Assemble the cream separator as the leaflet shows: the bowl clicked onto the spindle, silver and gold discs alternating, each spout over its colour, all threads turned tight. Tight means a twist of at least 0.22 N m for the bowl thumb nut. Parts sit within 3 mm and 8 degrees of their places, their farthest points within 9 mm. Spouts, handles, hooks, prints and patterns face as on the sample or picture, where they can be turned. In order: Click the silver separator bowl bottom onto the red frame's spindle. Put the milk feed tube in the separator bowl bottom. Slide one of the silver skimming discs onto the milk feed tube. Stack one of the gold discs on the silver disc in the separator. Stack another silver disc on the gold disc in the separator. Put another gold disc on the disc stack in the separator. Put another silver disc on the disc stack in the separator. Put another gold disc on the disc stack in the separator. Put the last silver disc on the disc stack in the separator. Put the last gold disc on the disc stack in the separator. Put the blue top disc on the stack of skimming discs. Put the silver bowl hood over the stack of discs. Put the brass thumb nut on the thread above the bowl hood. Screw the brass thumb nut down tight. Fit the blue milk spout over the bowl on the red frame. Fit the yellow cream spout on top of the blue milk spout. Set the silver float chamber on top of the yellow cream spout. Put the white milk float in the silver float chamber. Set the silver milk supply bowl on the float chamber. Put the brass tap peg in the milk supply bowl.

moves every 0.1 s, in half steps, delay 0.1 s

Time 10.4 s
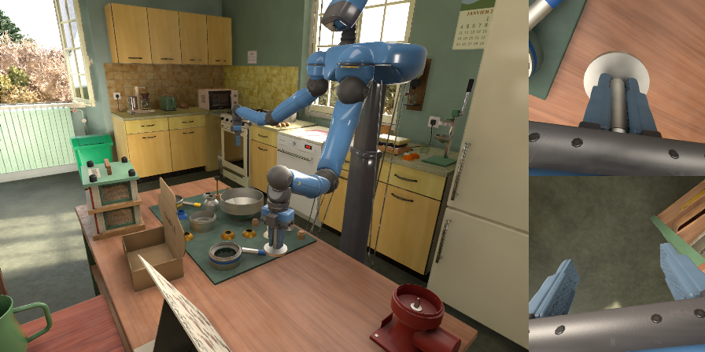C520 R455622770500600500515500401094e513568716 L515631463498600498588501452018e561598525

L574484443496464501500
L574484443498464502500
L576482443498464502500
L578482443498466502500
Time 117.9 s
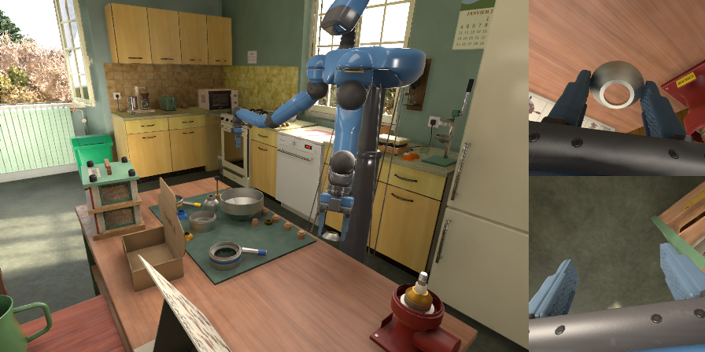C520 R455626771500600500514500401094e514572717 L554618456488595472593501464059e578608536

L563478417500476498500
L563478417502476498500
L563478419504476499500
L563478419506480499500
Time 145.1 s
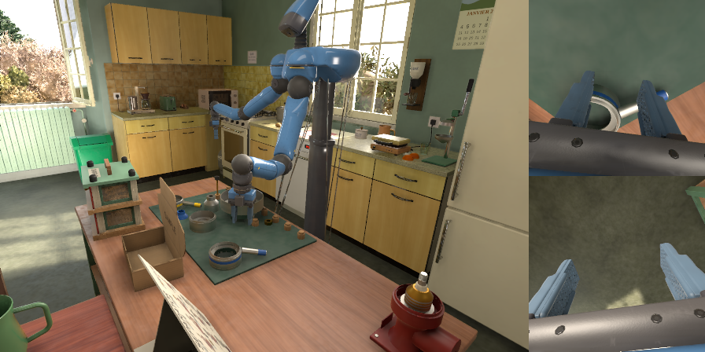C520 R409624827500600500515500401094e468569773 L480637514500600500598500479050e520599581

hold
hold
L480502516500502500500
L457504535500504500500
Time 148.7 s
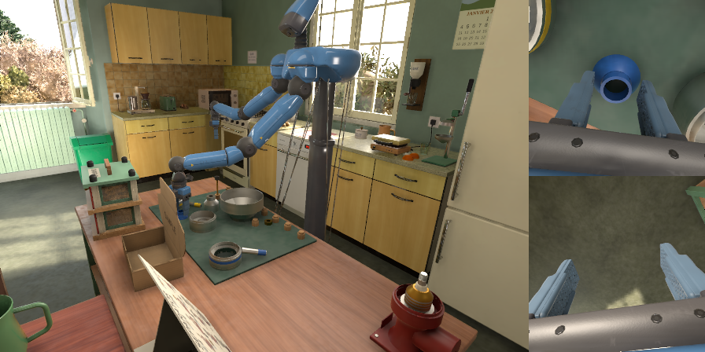C520 R409624827500600500515500401094e468569773 L406657571500600500586500450048e480583596

hold
hold
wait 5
L498500500
hold
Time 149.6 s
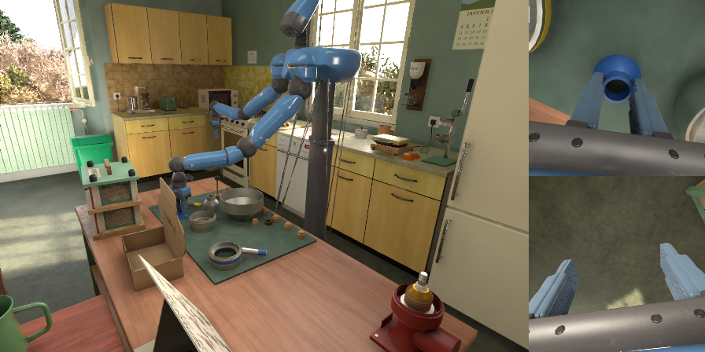C520 R409624827500600500515500401094e468569773 L406657571500600500587500450032e480583596

hold
L507476495
L518450486500498500500
L536434472500496500500
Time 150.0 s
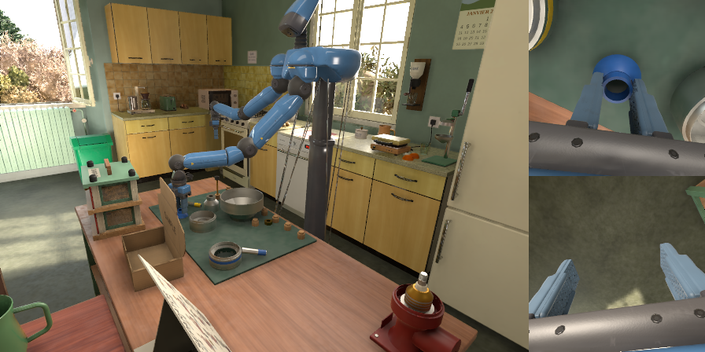C520 R409624827500600500515500401094e468569773 L406653570500600500587500450032e481584596

L554430458500496500500
L569444448500494500500
L578466439500492500500
L583480436500490500500
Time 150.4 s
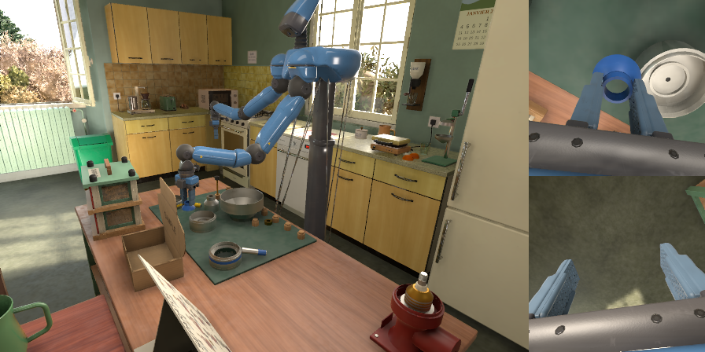C520 R409624827500600500515500401094e468569773 L419640561499600499589501454032e490591594

L583486432498488500500
L583488432498488500500
L585488434498488500500
L587488434498488500500
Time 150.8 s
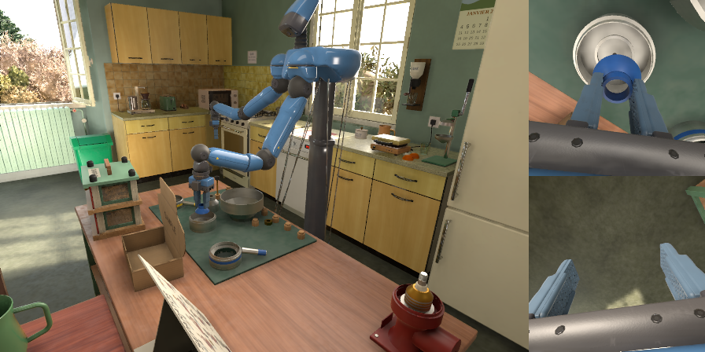C520 R409624827500600500515500401094e468569773 L438637546498600499592501462032e502596591

L585488434498488500500
L583488432498488500500
L583488434498488500500
L585488434498490502500
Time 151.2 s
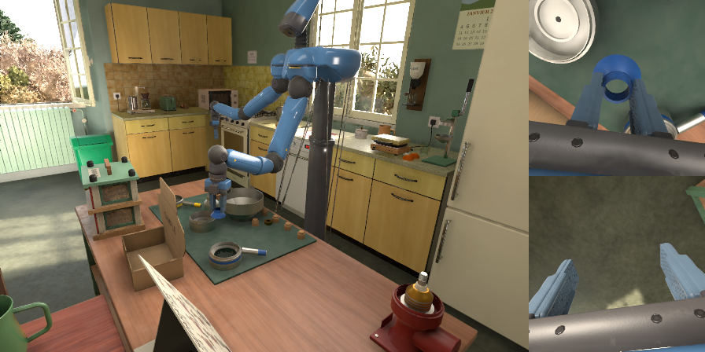C520 R409624827500600500515500401094e468569773 L459634529498600497596501471032e513599586

L583488436498492502500
L572488445498494500500
L556490457498496498500
L529496476
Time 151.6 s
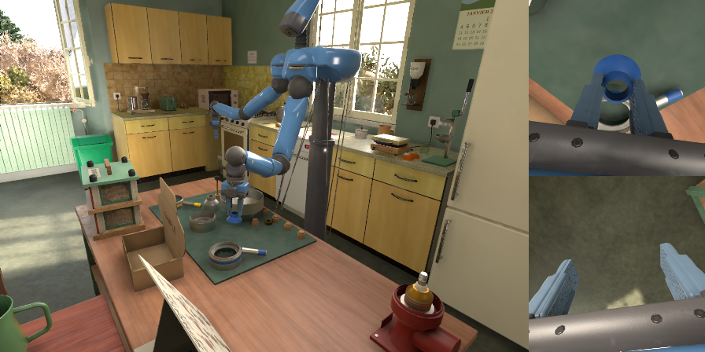C520 R409624827500600500515500401094e468569773 L474631518497600496597502476032e517599583

L507498493
hold
hold
L500500500
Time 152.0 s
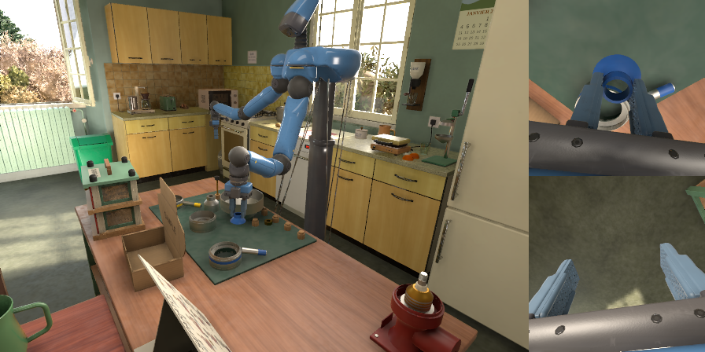C520 R409624827500600500515500401094e468569773 L476631516498600496597501476032e518599582

B498504500
B494511500
B490519500
B486526499
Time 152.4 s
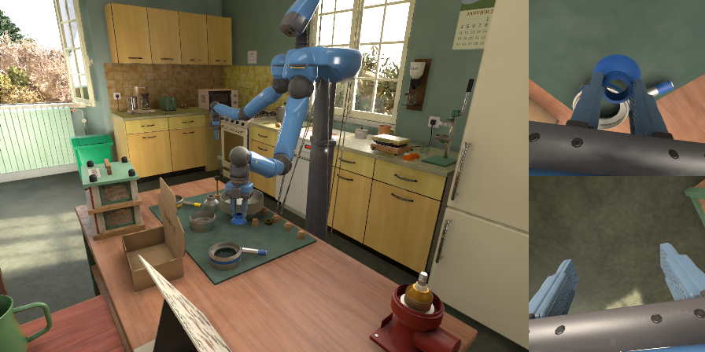C520 R411625825500600500515499401094e469569771 L478631514498600495597501476032e520599580

L505502493502500502500 B483532499
B480537500
L502500498 B478540500
B477543499
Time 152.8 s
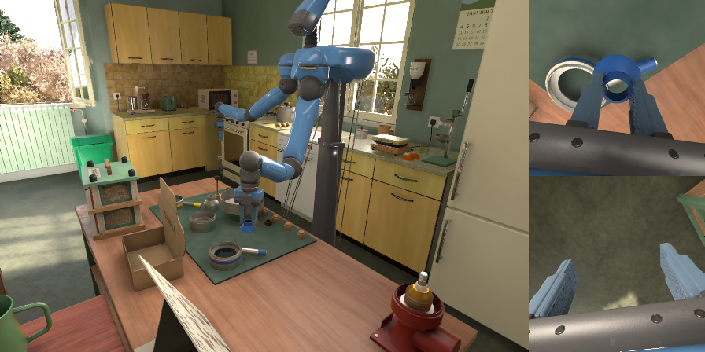C520 R423624808500600500515500401094e482569755 L490631497497600496597502476032e532599563

B476544499
B476544499
B476543499
B478541500
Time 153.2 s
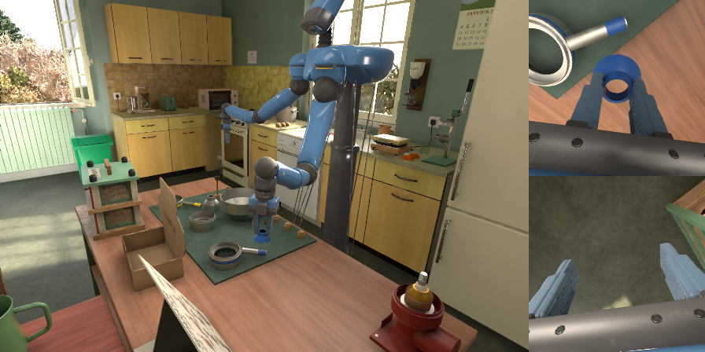C520 R436624793500600500515500401094e493569741 L501631482497600496597502476032e542599550

B480537500
B483531500
B486525499
B490519499
